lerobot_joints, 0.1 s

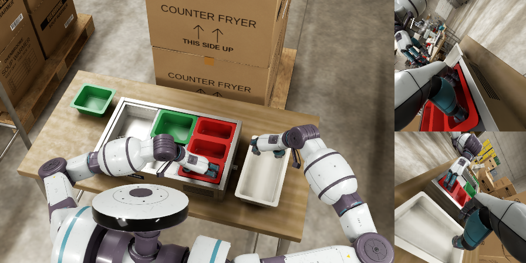R joints 105 67 -73 108 106 -60 -59, 705 -271 186, 33 -1 -95, 3 100 1, 53, tips 21 21 153, 30 95 155, 6 95 154. L joints 80 40 -60 124 60 -66 -21, 616 -13 83, 38 0 -93, -5 100 -2, 92, tips 16 -8 155, 31 -124 153, 6 -116 158. Torso joints 436. Base. Camera -391 -318 1678, 59 18 -78, 28 -96 -2
{"right_j1.pos": 105.4, "right_j2.pos": 67.0, "right_j3.pos": -73.3, "right_j4.pos": 107.5, "right_j5.pos": 106.2, "right_j6.pos": -59.7, "right_j7.pos": -59.0, "right_grip.pos": 45, "right_thumb_x.pos": 21.2, "right_thumb_y.pos": 21.3, "right_thumb_z.pos": 153.4, "right_index_x.pos": 29.7, "right_index_y.pos": 95.1, "right_index_z.pos": 154.6, "right_middle_x.pos": 6.2, "right_middle_y.pos": 94.8, "right_middle_z.pos": 154.4, "left_j1.pos": 80.3, "left_j2.pos": 40.5, "left_j3.pos": -59.8, "left_j4.pos": 124.2, "left_j5.pos": 60.1, "left_j6.pos": -65.9, "left_j7.pos": -21.3, "left_grip.pos": 77, "left_thumb_x.pos": 15.7, "left_thumb_y.pos": -7.7, "left_thumb_z.pos": 155.4, "left_index_x.pos": 31.1, "left_index_y.pos": -124.0, "left_index_z.pos": 152.7, "left_middle_x.pos": 6.3, "left_middle_y.pos": -116.0, "left_middle_z.pos": 157.8, "t1.pos": 436.3, "forward.pos": 0.0, "left.pos": 0.0, "turn_left.pos": 0.0}

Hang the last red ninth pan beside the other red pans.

{"right_j1.pos": 105.4, "right_j2.pos": 67.0, "right_j3.pos": -73.4, "right_j4.pos": 107.5, "right_j5.pos": 106.2, "right_j6.pos": -59.7, "right_j7.pos": -59.0, "right_grip.pos": 45, "right_thumb_x.pos": 21.4, "right_thumb_y.pos": 20.9, "right_thumb_z.pos": 153.5, "right_index_x.pos": 29.7, "right_index_y.pos": 95.3, "right_index_z.pos": 154.6, "right_middle_x.pos": 6.2, "right_middle_y.pos": 94.2, "right_middle_z.pos": 153.7, "left_j1.pos": 80.1, "left_j2.pos": 40.3, "left_j3.pos": -60.0, "left_j4.pos": 124.6, "left_j5.pos": 59.4, "left_j6.pos": -65.9, "left_j7.pos": -20.9, "left_grip.pos": 100, "left_thumb_x.pos": 16.6, "left_thumb_y.pos": 26.4, "left_thumb_z.pos": 146.2, "left_index_x.pos": 31.5, "left_index_y.pos": -139.6, "left_index_z.pos": 147.7, "left_middle_x.pos": 5.7, "left_middle_y.pos": -132.5, "left_middle_z.pos": 155.3, "t1.pos": 436.3, "forward.pos": 0.0, "left.pos": 0.1, "turn_left.pos": 0.0}
